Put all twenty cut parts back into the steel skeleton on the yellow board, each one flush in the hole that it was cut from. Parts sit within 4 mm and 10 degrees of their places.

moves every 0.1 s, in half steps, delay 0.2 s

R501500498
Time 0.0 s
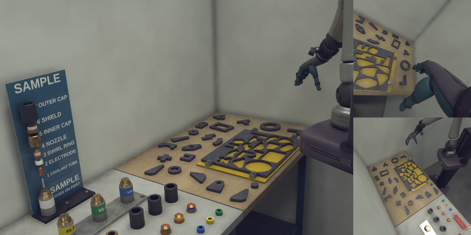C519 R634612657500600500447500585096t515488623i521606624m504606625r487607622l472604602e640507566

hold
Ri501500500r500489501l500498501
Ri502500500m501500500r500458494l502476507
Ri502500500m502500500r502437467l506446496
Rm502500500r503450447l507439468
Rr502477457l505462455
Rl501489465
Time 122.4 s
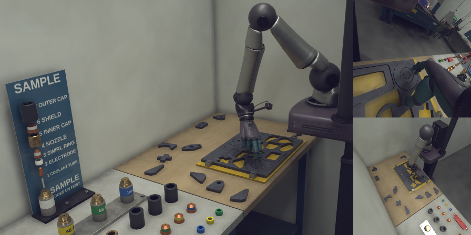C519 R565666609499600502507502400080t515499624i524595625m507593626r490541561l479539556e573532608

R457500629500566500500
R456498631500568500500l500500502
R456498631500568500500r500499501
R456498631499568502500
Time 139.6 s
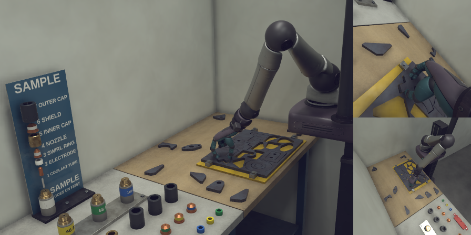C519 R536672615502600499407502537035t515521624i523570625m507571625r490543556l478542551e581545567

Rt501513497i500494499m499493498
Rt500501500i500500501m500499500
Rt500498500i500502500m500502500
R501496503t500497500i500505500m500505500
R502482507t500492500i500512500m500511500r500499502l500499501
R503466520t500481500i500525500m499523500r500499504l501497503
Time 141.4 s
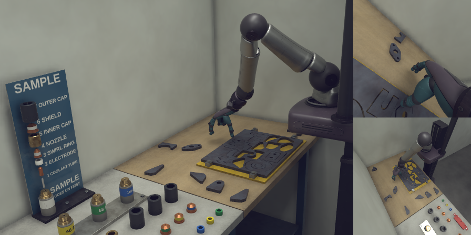C519 R540666669501600499416502554090t515494624i523599626m507599625r490540566l479539559e566541609

R516498665502526501500e504520613
R516498665502528501500e510522613
R515498662502530501500e518522610
R514498659501532503500e523524607
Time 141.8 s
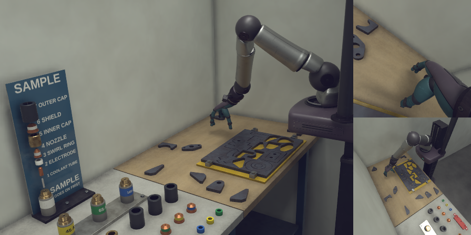C519 R543666697501600499425501566090t515494624i523599626m507599625r490540566l479539559e565544629

R514498653501534503500e528526601
R515496647502534501500e530528595
R513496640502536501500
R513498634504538501500
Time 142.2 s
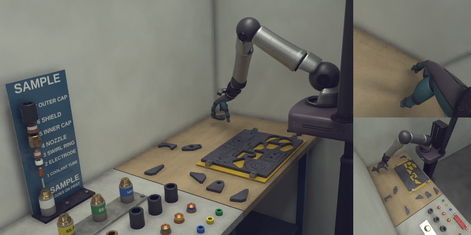C519 R545666724500600499438501579090t515494624i523599626m507599625r490540566l479539559e569548648

R512508625504540501500
R509518611504538501500
R505528577502532501500
R503534544502526501500
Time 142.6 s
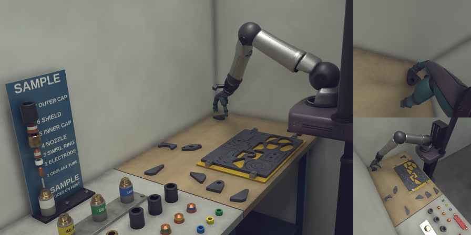C519 R547666745500600500454500589090t515494624i523599626m507599625r490540566l479539559e571555660

R502526516
R502514505502508501500
hold
hold
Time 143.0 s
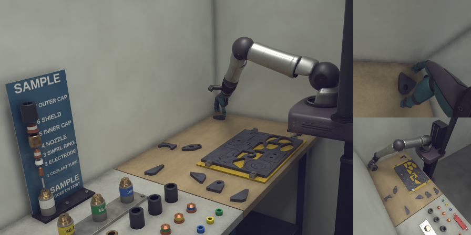C519 R548672758500600501472499596090t515494624i523599626m507599625r490540566l479539559e565570660

hold
R501518496t500506500i500496500m500494500
R502534494t500512500i500490500m500488500
R502532494500502500500t500512500i500490500m500488500
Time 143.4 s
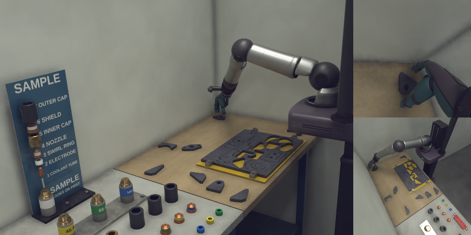C519 R548673758500600501473499596089t515495624i523599626m507599625r490540566l479539559e565570660

R503514497t500511500i500491499m500488500
Rt500511500i500491500m500488500
Rt500511500i500490500m500489500
Rt500499500i500498500m500499500
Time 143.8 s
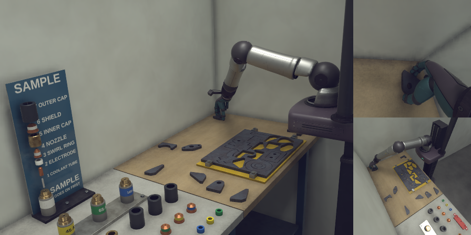C519 R548677758500600501473499596061t515509625i523586625m507583626r490540566l479539559e565573661

Rt500512499i500497500m499494498r500500499l500500499
Rt501526495i499491498m499488496r500500497l501500497
R501496498t502536492i499485498m499483495
R503480499i499485498r500500497l501501497
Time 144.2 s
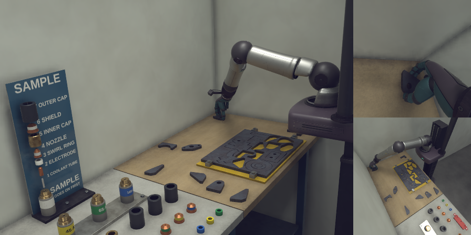C519 R548677758500600501474499596054t515512625i523581626m506581625r490540566l479539559e565573661

R503462497500498500500t502536490i499481497m500479494r500500497l501500497
R507448492500486500500l500500498
R513446483500470500500r500500497l500500498e553416529
R521454472499454502500e593392559
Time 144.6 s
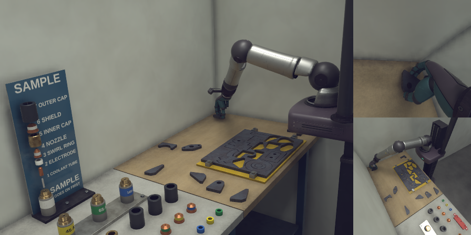C519 R548674757500600501473499596052t515514624i523580625m506580625r490540562l479539555e565571660

R527464463499442502500t502533492i499484497m499481495r500501497l500501498e611398568
R531476452499434502500t502531493i499485498m499482496l500501498
R533486446502430501500t502529494i499486498m499483496r500501498
R535492441502428501500t502528494r500501498l500501499
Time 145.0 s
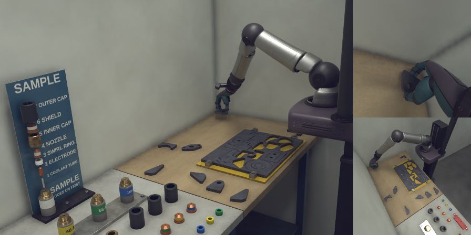C519 R551667753500600500449500586052t515514624i524580625m507580625r490541559l479540553e577556667

R539496438500428500500t502526495i499487498m500484496
R542498435500428500500r499501499l500501499
R545498432498428499500m500485496r499501499
R548498431498428499500
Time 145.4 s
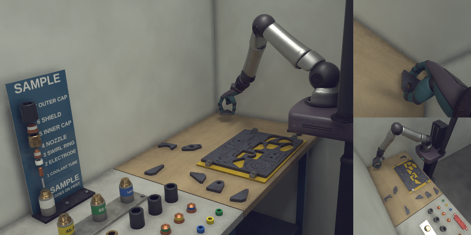C519 R557666743500600501418499558052t515513624i524580625m507580625r490542557l478541551e589548673

R549498429498428499500t502529494m499484496
R551498423498428499500t502530494i499486499m499483496r500501500
R552498421498428499500t502531493i499486498
R556498416498428499500
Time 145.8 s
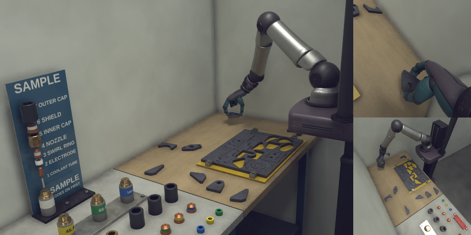C519 R565666732500600501402500520052t515513624i524580625m507580625r490542556l478541551e595545675

R556498414498428499500
R560500411498428499500
R561500408498428499500
R565500403498428499500t502530494e507486492
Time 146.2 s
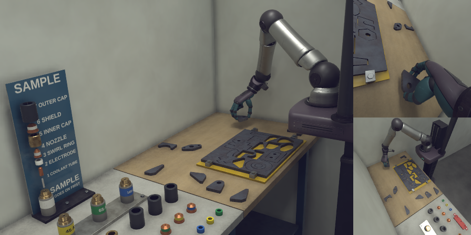C519 R573666718500600500402500478052t515513624i524580625m507580626r490543556l478542551e598544676

R566498399499428497500e506482490
R570498396501430498500e502480484
R571498392501430498500e498478478
R576500386499434497500
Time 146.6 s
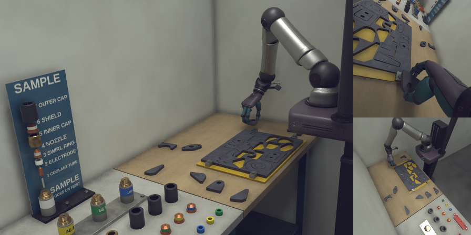C519 R584666702500600500420500440052t515513624i524580625m507580626r490543556l478542551e599541675

R577498382499434497500
R583498378499438497500
R584498376499440497500
R581500379499444497500
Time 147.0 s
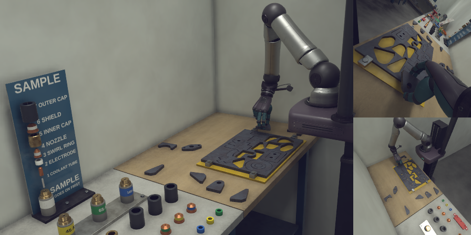C519 R596666683500600501449501414052t515513625i524580625m507580626r490543556l478542551e599537670

R574500391499448497500
R555506418499458497500e496492488
R538514446499470497500e494504500
R521514474498482499500
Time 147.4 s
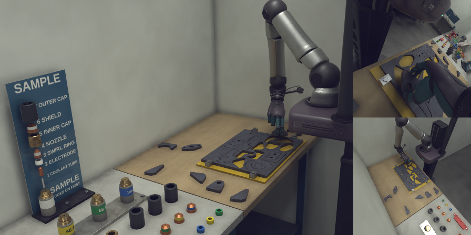C519 R608666663500600501478501402052t515513625i524580625m507580626r490543556l478542551e598532665

hold
hold
hold
R501508498
